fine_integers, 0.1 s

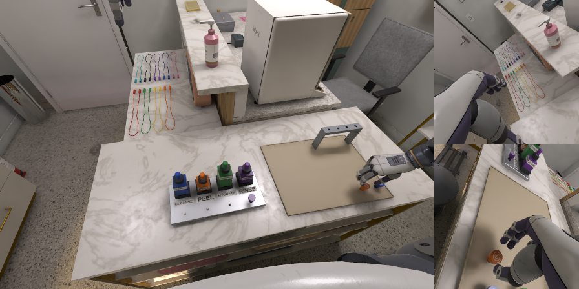R 339 -628 63, 0 -1 -100, 34 94 -1, 36, tips 15 21 125, 24 72 125, 6 72 126, -10 40 66, -22 39 60. L 619 81 560, 0 0 -100, -100 0 0, 96, tips 15 12 123, 21 -106 124, 4 -106 125, -13 -107 122, -28 -104 102. Base. Camera 124 -15 687, 62 -13 -77, -20 -98 0
33894,-62809,6337,5388,30887,-113,3589,1482,2133,12470,2403,7227,12491,599,7217,12550,-993,4044,6604,-2155,3864,6001,61936,8085,55998,22219,-22209,8,9600,1510,1198,12309,2107,-10565,12424,400,-10619,12530,-1251,-10689,12154,-2812,-10438,10221,0,0,0

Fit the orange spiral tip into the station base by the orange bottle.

33668,-62762,4891,5400,30971,-89,2638,1482,2733,12470,2403,6827,12591,599,6717,12550,-997,4059,6531,-2133,3857,5997,61971,8054,55975,22225,-22206,4,9600,1510,1198,12309,2107,-10565,12424,400,-10619,12530,-1251,-10689,12154,-2812,-10438,10221,-2,-10,1
